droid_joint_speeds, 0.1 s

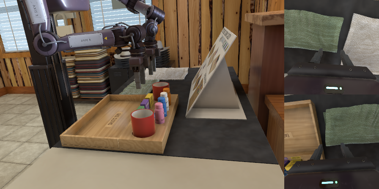R joints 0 3 -26 95 33 -94 -6, 424 -113 72, 0 0 -100, 0 100 0, 60. L joints 53 30 -81 86 -76 -30 140, 425 112 72, -1 0 -100, 0 100 0, 59. Torso joints 836. Base. Camera 697 -1002 341, -28 90 -33, 96 26 -9

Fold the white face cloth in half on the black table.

[0.02, 0.01, -0.04, -0.01, 0.01, -0.01, 0.03, 0.46, -0.01, 0.03, 0.01, 0.01, 0.02, 0.01, -0.03, 0.46, 0.000, 0.000, 0.076, 0.00]
